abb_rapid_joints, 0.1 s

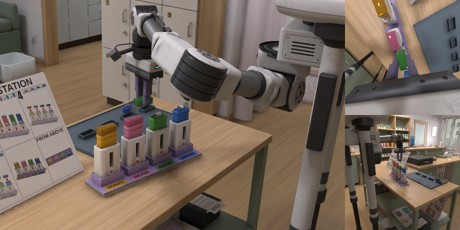R joints -78 106 73 126 -112 -94 -115, 596 76 216, 0 1 -100, 90 -44 0, 22. Torso joints 663. Base. Camera 18 1185 702, 37 -84 -39, -91 -42 5
MoveAbsJ [-78.4,105.9,73.2,125.7,-112.3,-93.9,-114.6], vmax, fine, tool0;
g_MoveTo 22.0;
Set_torso [662.8];
Set_base [0.0,0.0,0.0];

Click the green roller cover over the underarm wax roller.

MoveAbsJ [-81.1,104.9,73.7,127.8,-111.8,-93.2,-116.6], vmax, fine, tool0;
g_MoveTo 1.0;
Set_base [0.0,0.1,0.0];
